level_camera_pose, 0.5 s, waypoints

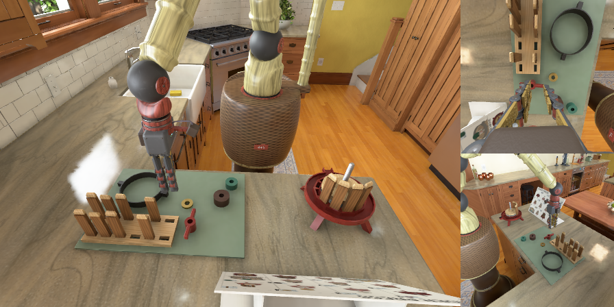R -160 456 461, 1 100 0, -1 0 100, 28. Base. Camera 653, 1 62 79, 100 -1 0
R460614365501600500499500600028 B500500500

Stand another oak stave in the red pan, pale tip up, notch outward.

R421624365499600499505501600028
